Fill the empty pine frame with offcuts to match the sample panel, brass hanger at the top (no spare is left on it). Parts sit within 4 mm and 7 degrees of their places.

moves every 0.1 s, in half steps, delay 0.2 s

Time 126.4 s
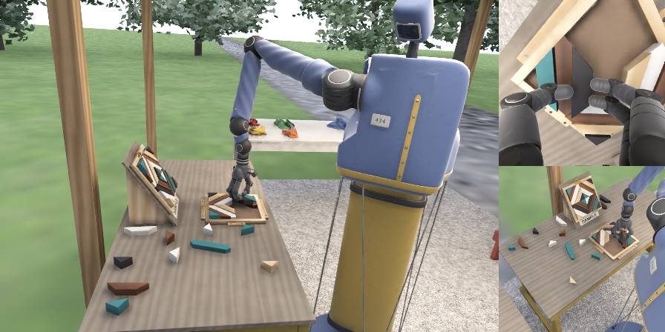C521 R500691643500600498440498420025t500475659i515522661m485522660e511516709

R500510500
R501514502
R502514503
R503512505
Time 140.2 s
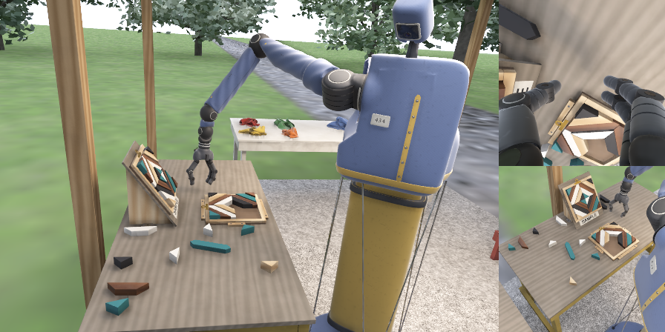C521 R443685675493599488583513555075t500451677i515548678m485548678e516514712

R358498494497520502500e424560448
R354496489498520504500e422562442
R356498483498520504500e422562435
R359498481496520505500e418566424
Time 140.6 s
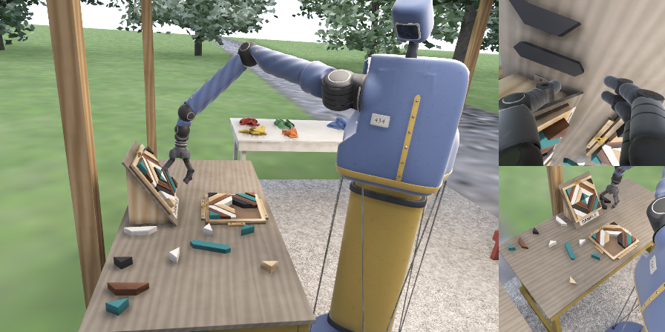C521 R412685675491598485590514541075t500451677i515548678m485548678e502525704

R364498478496520505500e422564419
R376496478499518506500
R395496478500516504500
R416496482498512504500
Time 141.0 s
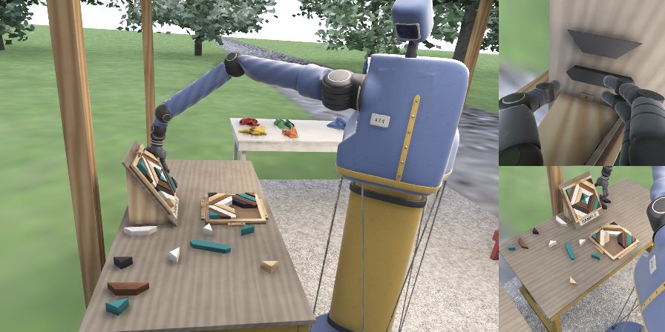C521 R381685671488598482595517526075t500451677i515548678m485548678e487537690

R438498487499508503500
R461504494500506504500
R480510494
R494508499501502502500
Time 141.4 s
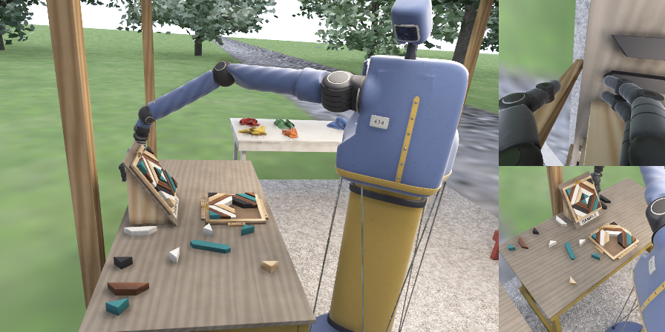C521 R361685667485597482597518517075t500451677i515548678m485548678e476546676

R502506499501502502500
R503502501
hold
hold
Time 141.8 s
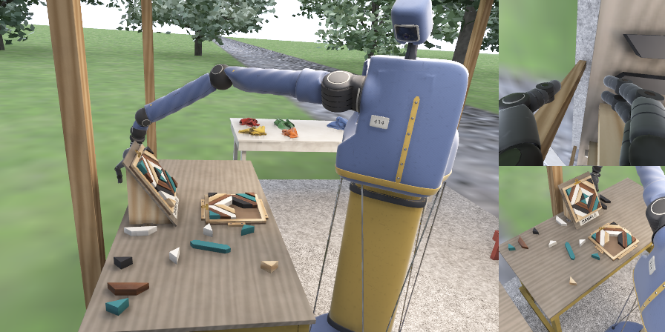C521 R358688666484597483597519515075t500451677i515548678m485548678e474549672

hold
hold
R506506499
R509514499
R509520499
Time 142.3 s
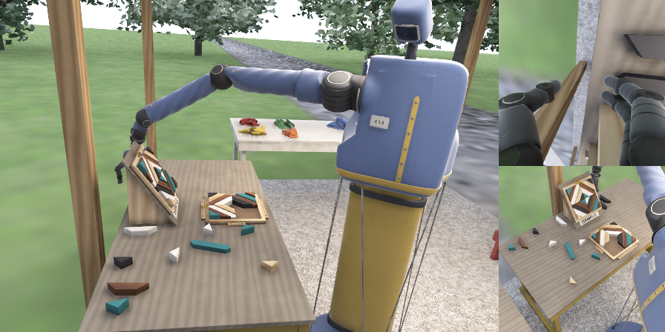C521 R358688666483597483597519515075t500451677i515548678m485548678e474549672

R506522501500500500500
R506520501
R503516501
R506508501
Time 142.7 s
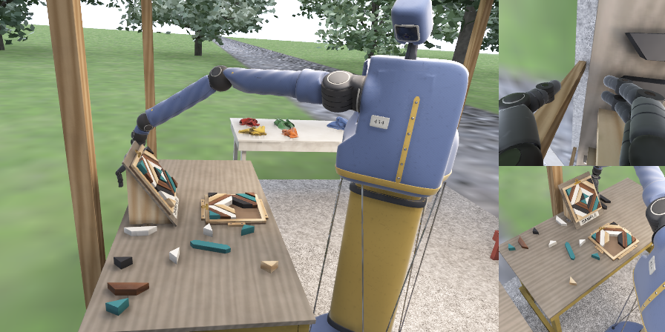C521 R358693666484597483597519516075t500451677i515548678m485548678e473550671

R509502499
R515496502
R518496503
R524496504i500501500
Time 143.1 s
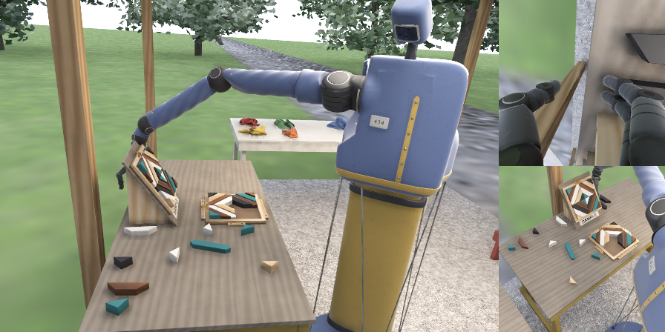C521 R359696666484597483597519516074t500451677i515547678m485548678e472551670

R528496504
R535496507
R540496508
R546494509
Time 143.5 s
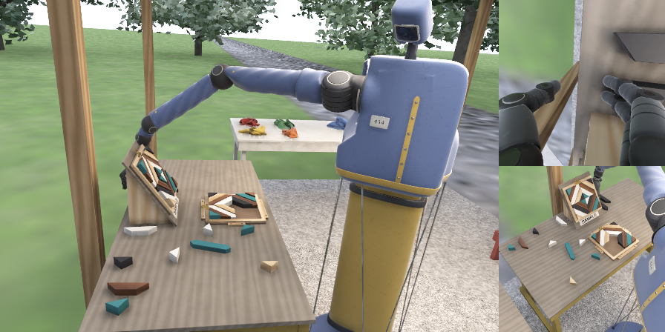C521 R363696667484597483597519516074t500451677i515547678m485548678e474549673

R550496509
R550496509
R547496508
R547496508
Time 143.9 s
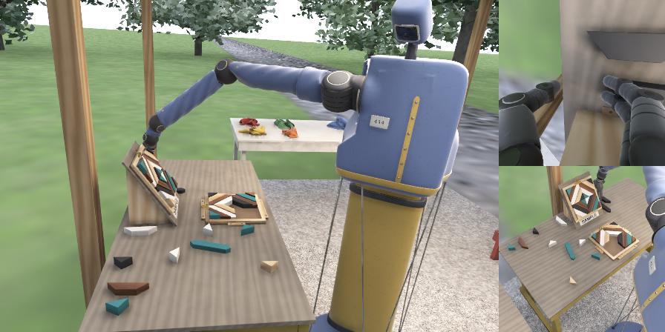C521 R372696668483597483597519516074t500451677i515547678m485548678e479543680

R547496508e513498518
R543496509
R537496507
R534496505
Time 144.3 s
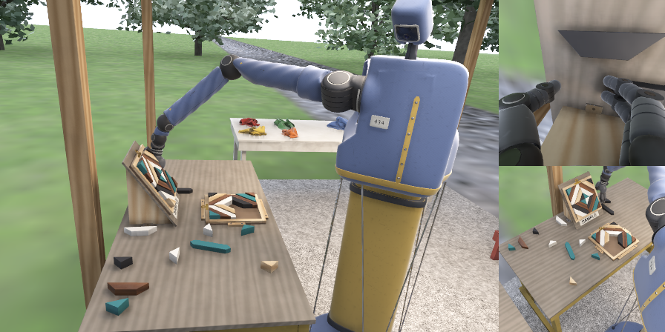C521 R383696670483597483597519516074t500451677i515548678m485548678e484538687

R528496504
R519496505
R513498502
R507498500
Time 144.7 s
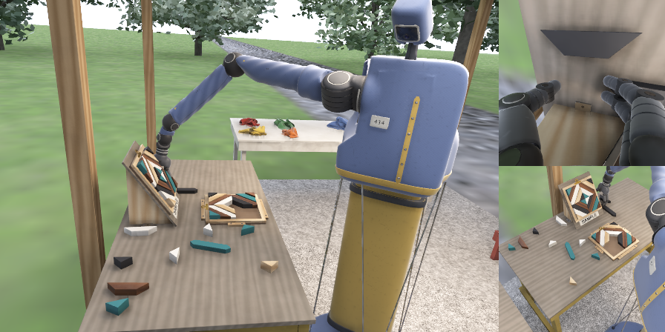C521 R389696672483597483597519515074t500451677i515548678m485548678e488535691

hold
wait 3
R504496500
Ri500501500
hold
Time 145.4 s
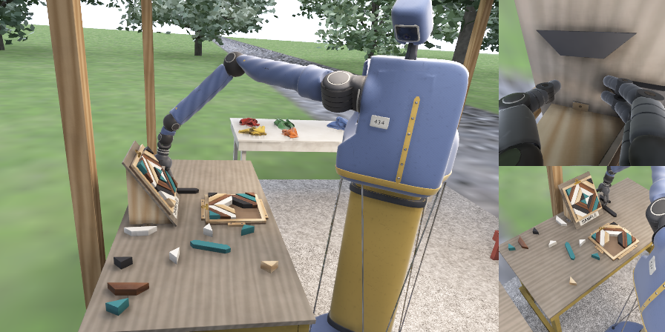C521 R390696672484597483597519516074t500451677i515548678m485548678e488535691

hold
R500492500t500507492i500492489m500492490
R497486499t500511487i500488484m500488485
R499484498t500512483i500488484m500488484
R503480501500498500500t500510489i500489491m500489491
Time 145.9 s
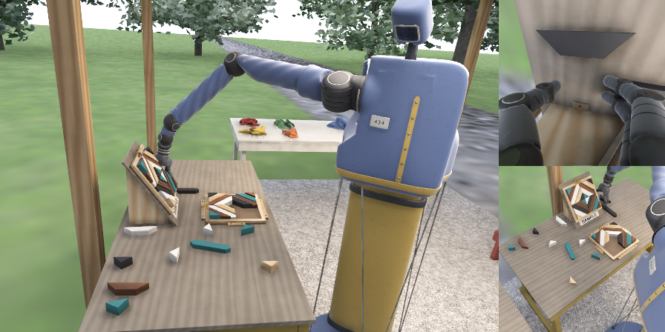C521 R390695672484597483597519516071t500452675i515546676m485546676e488535692

R505466504500494500500t500507494i500491496m500491496
R509456511502490499500i500497499m500497499
R517460520503478498500t500503499i500497499m500496499
R525472529504466495500t500503500i500498500e496492493
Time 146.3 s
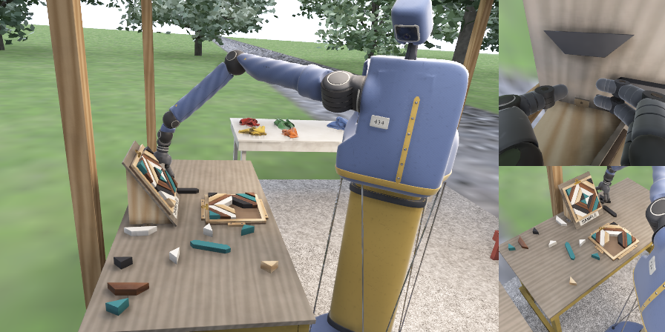C521 R389691672484597483597519518041t500467659i515530660m485530661e490532693

R532484537506452494500t500494504
R541492540509438495500t500502500m500499500
R554498535511424495500
R562496525512416497500t500505498
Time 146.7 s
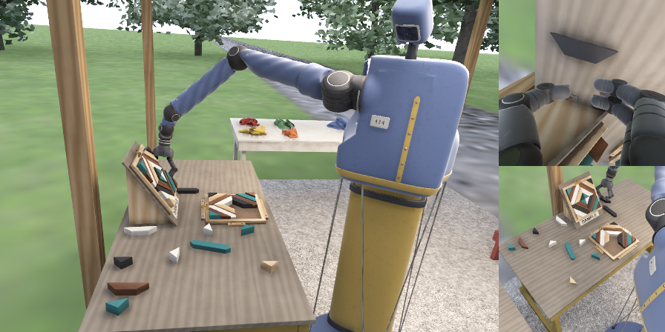C521 R393685677489598483592517536035t500470658i515527660m485527660e491527693

R569496509513414499500e484476474
R571496496513416502500e490474480
R567498482511422503500e489476479
R560500475509430504500e489478479
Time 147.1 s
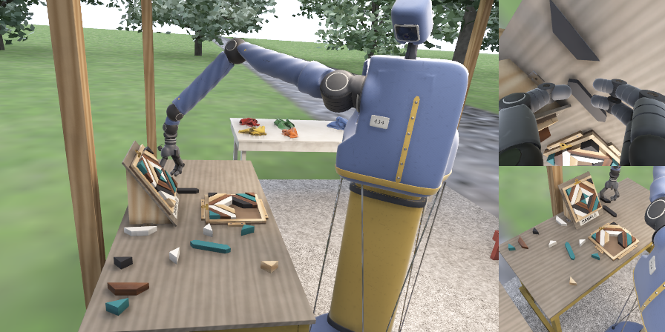C521 R407685684500599490550509586032t500472658i515527660m485527660e489519689

R549510470507444503500e488490481
R538522474507458503500e482510483
R524536483504474502500
R516544488501484502500
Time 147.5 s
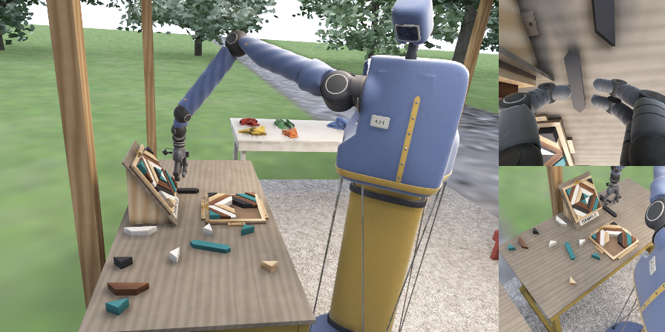C521 R419686679501600498501502600032t500472658i515527660m485527660e489511686

R509534495
R503518498
R502504499500500500500
hold
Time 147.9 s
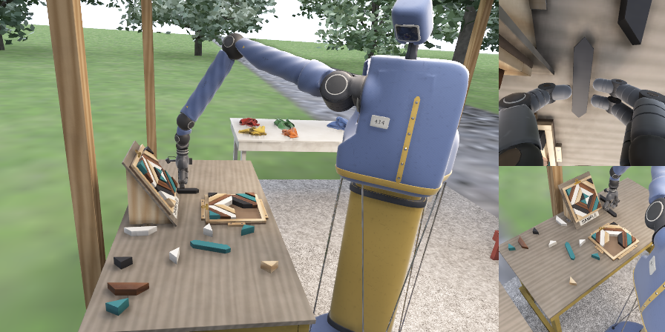C521 R423695677500600500486500599032t500472658i515527660m485527660e486515684

hold
R504496500
hold
hold
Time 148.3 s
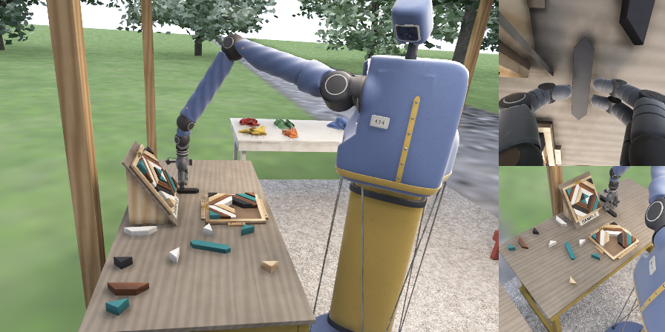C521 R423696676500600500486500599032t500472658i515527660m485527660e486516683

hold
R504504500
R506510499500502500500
R505516497
R503514498
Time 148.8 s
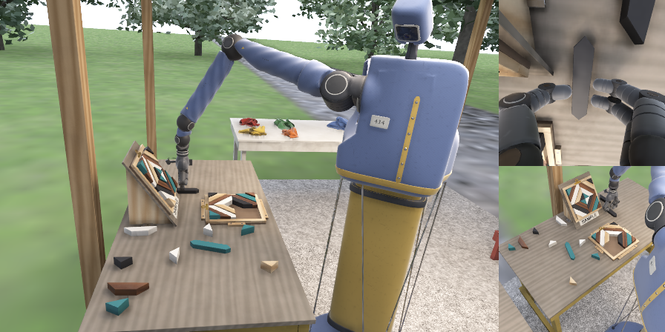C521 R423696676500600500486500599032t500472658i515527660m485527660e486516683

R503510501
R503506501t500503500i500496500m500496500
Rt500504500i500495500m500495500
R503500501i500495500m500495500
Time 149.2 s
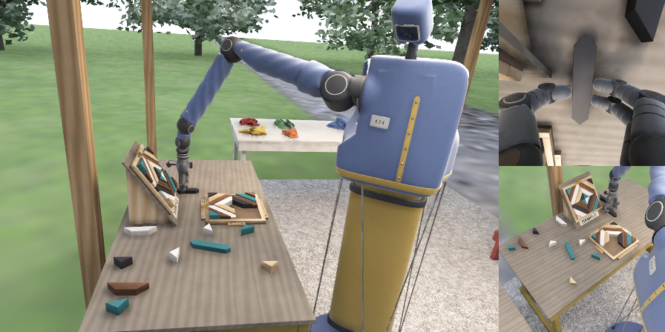C521 R423700676500600500487500599032t500472658i515527660m485527660e484518682

Rt500499500i500499500m500499500
Rt500502499i500498499m500498499
R502494499
R503484498t500503499i500497499m500497499
R511464498500498500500t500503499
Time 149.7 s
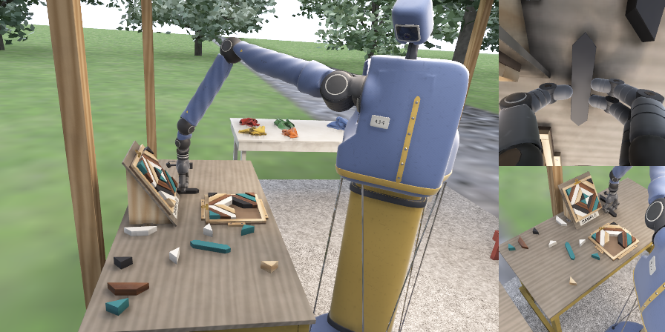C521 R424700676500600500487500599027t500474659i515523660m485523660e484519682

R521444496500496500500t500504498i500497499m500497499
R538434493500492500500e527456516
R557438486500488500500t500505498i500496499m500496499
R581458478500484500500
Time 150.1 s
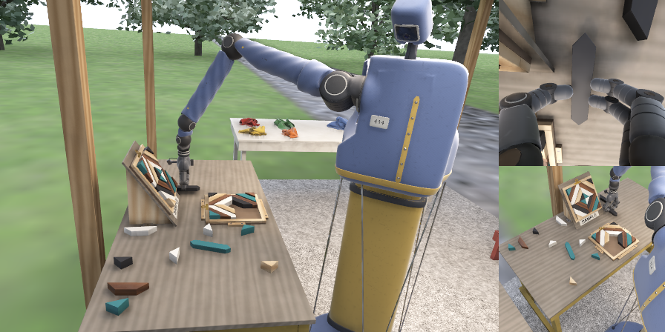C521 R425694676500600500486500599026t500474659i515522660m485522660e487513684

R600478471500478500500t500506497i500495498m500495498
R616492459499474498500e517474504
R624496449499470498500t500507497i500494498m500494498e515480505
R629498439499468498500e507484500
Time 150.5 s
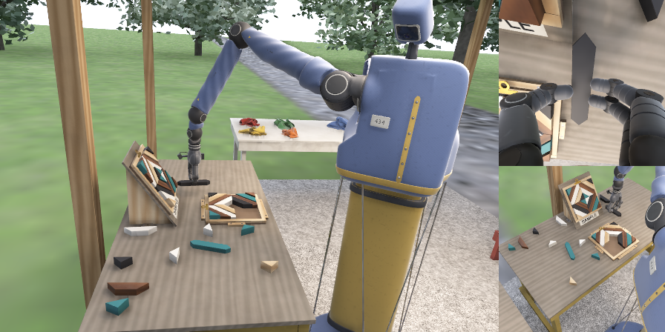C521 R442685671499600500474499596025t500474659i515522660m485522660e494501686

R626496434499470498500t500508496i500493497m500493497e501488494
R624496426499470498500e496498493
R618498420499468498500t500510496i500492497m500492497e489508493
R612498412499468498500e482518490
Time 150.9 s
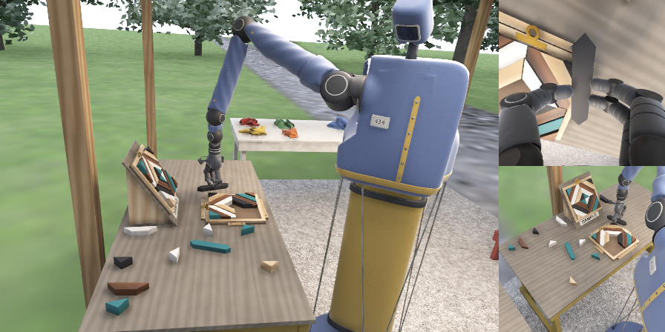C521 R465685661499600500455499589025t500474659i515522660m485522661e497495687

R608500408499470498500e477530489
R597498410499472498500e473540486
R583496414500474500500e468542487
R570498424500478500500e468546487
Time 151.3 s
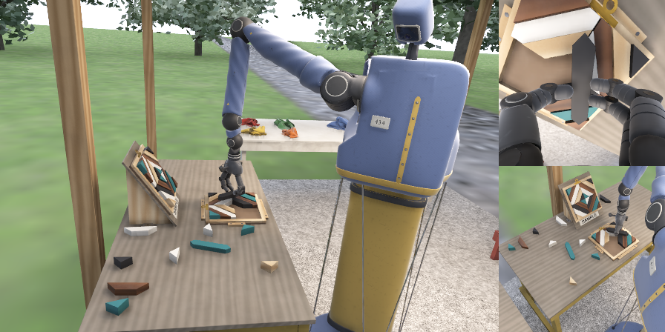C521 R492685641499600500433500575025t500474660i515522661m485522661e494498685

R553498437499482498500
R537500456499488498500
R525504473500494500500
R512512485500496500500
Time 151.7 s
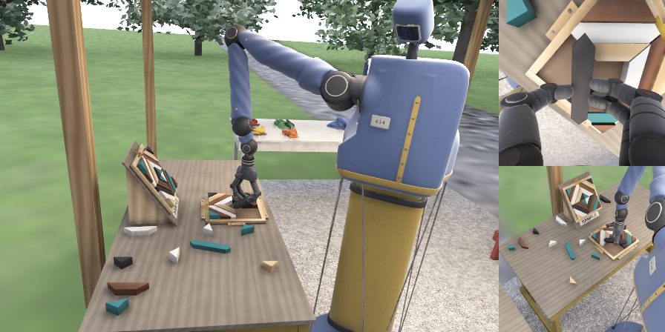C521 R507685625499600500422499562025t500474660i515522661m485522661e488506682

R506520494
R502520499
R502514499
hold
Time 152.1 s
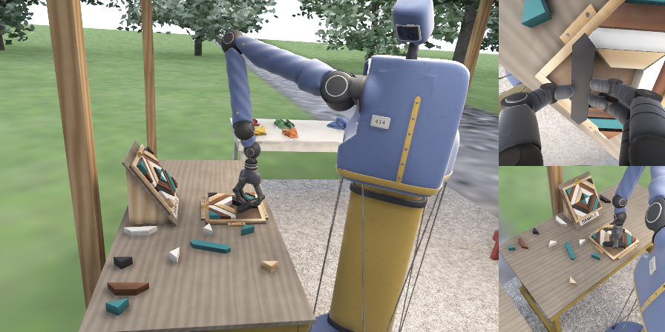C521 R510687621499600500420500559025t500474660i515522661m485522661e485512680

hold
hold
hold
hold
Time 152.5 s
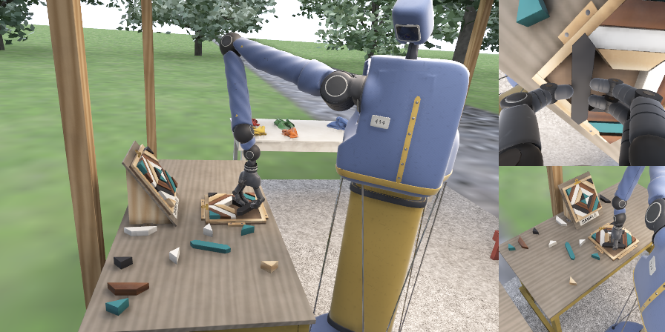C521 R510690620500600500420500559025t500474660i515522661m485522661e483514680

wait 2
R501502502501502502500
R502506503503502501500
R503506501
R502506499t500510494
R502504499
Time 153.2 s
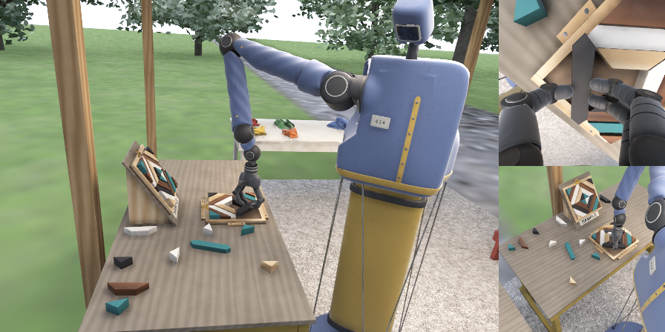C521 R510691621499600501420499560025t500474660i515522661m485522661e483515679

R503502501
R503504501
R503506501
R499508503
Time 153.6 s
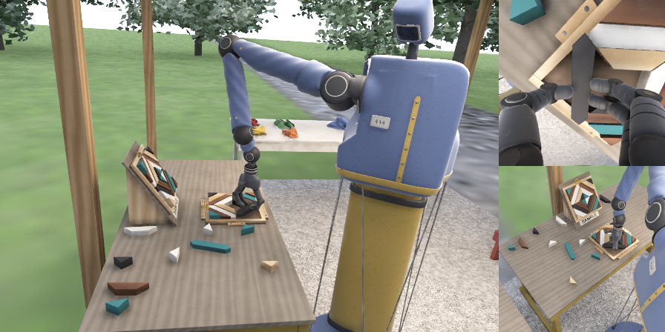C521 R510692621499600501420499560025t500475660i515522661m485522661e482516679

R496508505
R496508505500502500500
R501508502
R503508501
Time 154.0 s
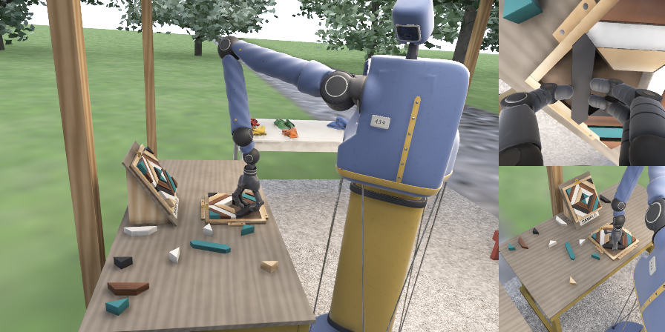C521 R509694621499600501420499560025t500475659i515522661m485522661e481518678

R504508500
R504506500
R504504500
hold
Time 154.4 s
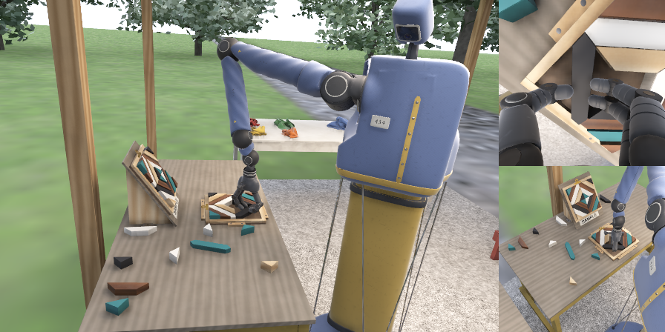C521 R509696622500600501421499561025t500475659i515522661m485522661e481520678

hold
R503498501
hold
Rt500508496i500494497m500494497
Rt500503499i500498499m500498499
R503494501t500499500i500501500m500501500
R502490499t500497500i500502500m500502500
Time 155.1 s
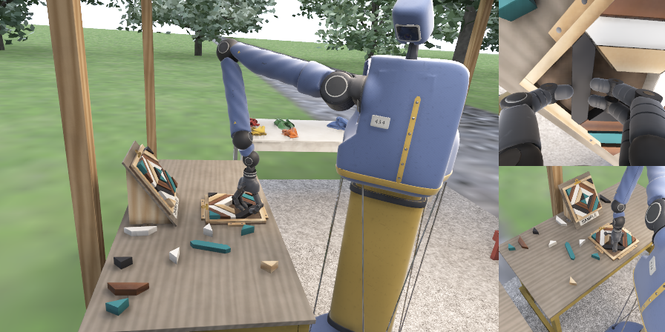C521 R509697622499600501421499561025t500475659i515522661m485522661e480521678

R501484497t500496500i500504500m500504500
R499470494t500497500i500505500m500505500
R492462486i500503499m500503499
R481466469500504500500t500500499
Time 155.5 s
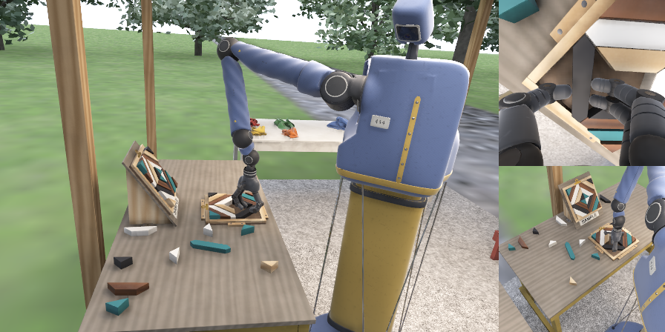C521 R509696621499600501421499561029t500472659i515524661m485524661e481519678

R471480452500508500500e498516501
R455492431500512500500
R442496414500516500500t500501500
R429498396501518502500
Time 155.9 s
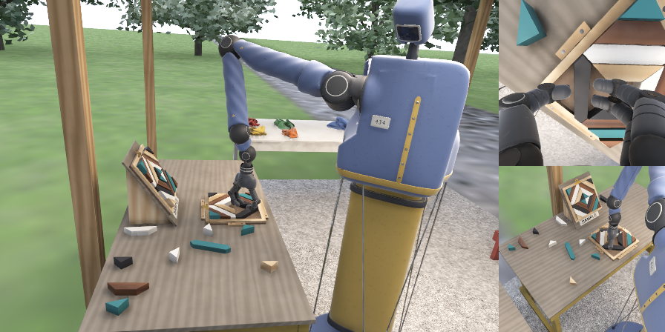C521 R505690615499600501422499563033t500471659i515527660m485527660e482517679

R421500384501520502500
R420498378500520500500
R419498376500522500500
R417498377501522502500
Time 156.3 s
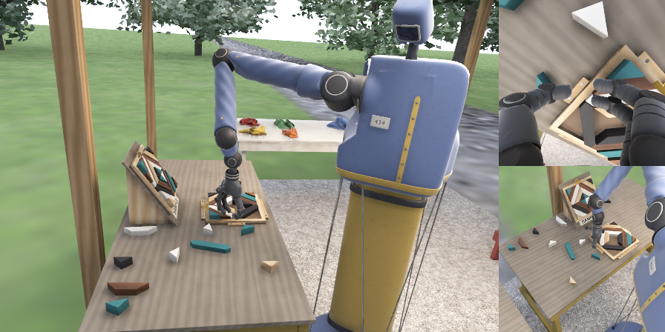C521 R490690594500600501431499573032t500472659i515527660m485527660e476531674

R418498379501520502500
R417498377499520503500
R419498376499522503500
R417498377501522502500e472588405
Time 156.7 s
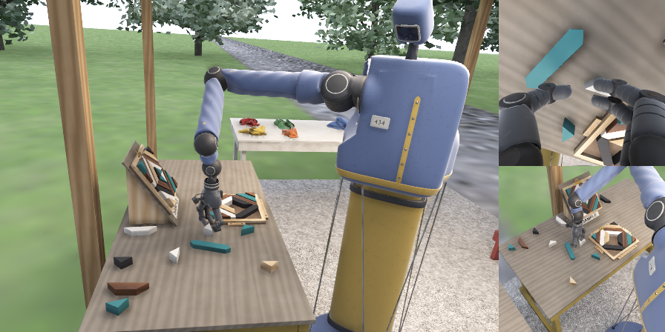C521 R472689568501600500444500583032t500472659i515527660m485527660e468552662

R417498377501520502500e474582394
R412496369500522504500
R415498374500522504500
R417498377500522504500
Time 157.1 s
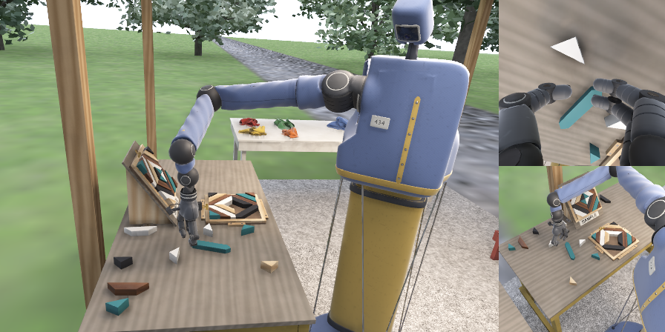C521 R451689538502600500460501592032t500472659i515527660m485527660e462570643

R417498377500520504500
R418498379500520504500
R420498382500520504500e499520365
R427498393499518506500e500506366
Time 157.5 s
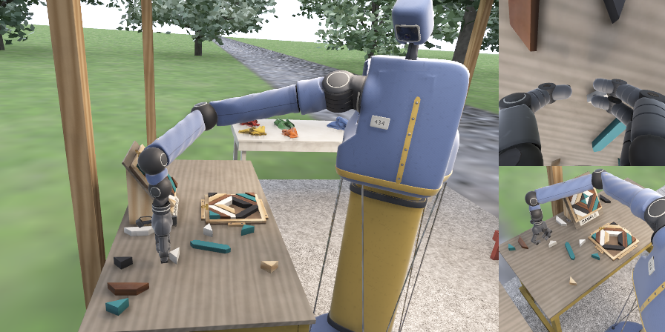C521 R433689511502600500475500597032t500472659i515527660m485527660e460584617

R435496406499516506500e504502377
R449498426499514506500e505488401
R462502446499510506500e502476419
R473510467499506506500e501478441
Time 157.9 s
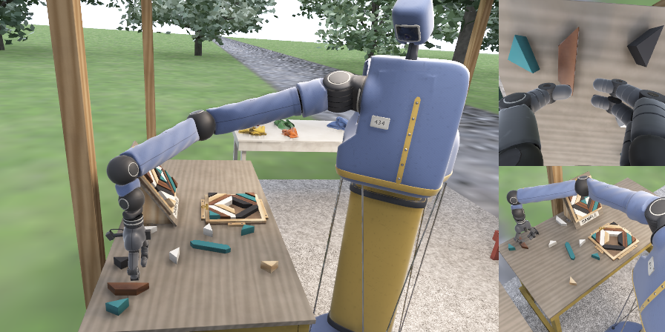C521 R418690489502600500488500599032t500472659i515527660m485527660e460587589

R484518482e503486458
R494518494e501492476
R500512500499500503500e501496483
hold
